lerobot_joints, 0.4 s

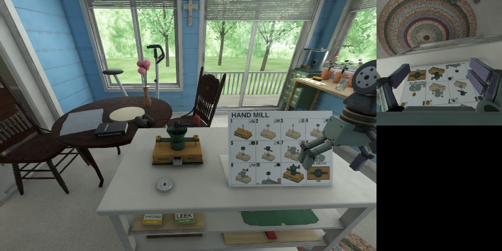R joints 90 110 -70 86 110 -110 3, 595 -346 200, 0 0 -100, 0 100 0, 120. Torso joints 555. Base. Camera 246 11 510, 86 10 -50, 12 -99 0
{"j1.pos": 89.8, "j2.pos": 110.3, "j3.pos": -69.9, "j4.pos": 86.0, "j5.pos": 110.2, "j6.pos": -110.1, "j7.pos": 3.4, "grip.pos": 100, "t1.pos": 554.9, "forward.pos": 0.0, "left.pos": 0.0, "turn_left.pos": 0.0}

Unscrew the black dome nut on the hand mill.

{"j1.pos": 89.9, "j2.pos": 110.1, "j3.pos": -69.9, "j4.pos": 86.3, "j5.pos": 110.1, "j6.pos": -110.1, "j7.pos": 3.5, "grip.pos": 100, "t1.pos": 566.8, "forward.pos": 0.0, "left.pos": 0.0, "turn_left.pos": 0.0}
